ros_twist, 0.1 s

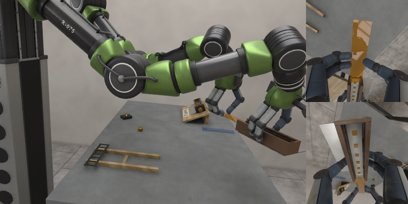R 745 -231 192, -13 21 -97, -87 -50 0, 38, tips 0 -26 145, 12 29 146, -12 29 146. L 662 -98 193, 1 1 -100, 86 50 1, 22, tips 0 21 129, 12 -19 130, -12 -19 131. Base. Camera 490 -808 408, -8 96 -27, 99 10 7

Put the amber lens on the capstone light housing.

right_twist: {linear: {x: 0.000, y: 0.000, z: 0.000}, angular: {x: 0.00, y: 0.00, z: 0.00}}
right_gripper: {position: 0.023}
right_thumb: {thumb_x: 0.000, thumb_y: 0.000, thumb_z: 0.000}
right_index: {index_x: 0.000, index_y: 0.000, index_z: 0.000}
right_middle: {middle_x: 0.000, middle_y: 0.000, middle_z: 0.000}
left_twist: {linear: {x: 0.010, y: -0.018, z: 0.000}, angular: {x: 0.00, y: 0.00, z: 0.00}}
left_gripper: {position: 0.008}
left_thumb: {thumb_x: 0.000, thumb_y: 0.000, thumb_z: 0.000}
left_index: {index_x: 0.000, index_y: 0.000, index_z: 0.000}
left_middle: {middle_x: 0.000, middle_y: 0.000, middle_z: 0.000}
cmd_vel: {linear: {x: 0.000, y: 0.000}, angular: {z: 0.00}}
